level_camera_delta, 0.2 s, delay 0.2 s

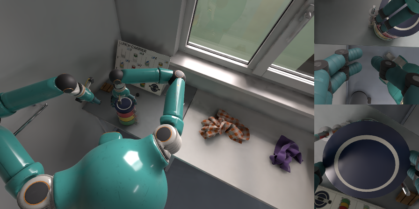R -170 800 508, 1 100 1, -100 1 -7, 115, tips 0 -67 146, 12 64 147, -12 65 147. L -297 694 452, 13 95 29, 89 2 -46, 12, tips 0 15 145, 12 -14 147, -12 -14 147. Base. Camera 997, 3 85 53, 100 -4 0

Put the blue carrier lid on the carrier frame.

R500510500500500500485t500518503i500487502m500485503 L500500500500500500499t500500500i500500500m500500500 B500500500
